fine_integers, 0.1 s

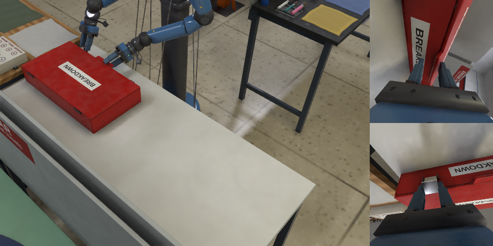R 400 -145 105, 44 0 -90, -1 100 0, 34. L 394 33 88, 88 -29 -38, 40 1 92, 39. Base. Camera 1299 1364 1305, -52 -46 -72, -68 73 3
39965,-14538,10524,-105,26897,45,3436,39407,3326,8769,15644,12987,7164,3853,0,0,0

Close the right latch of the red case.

40431,-14605,10754,2,26810,84,3130,39442,3342,8649,15659,13034,7145,3802,2,2,1
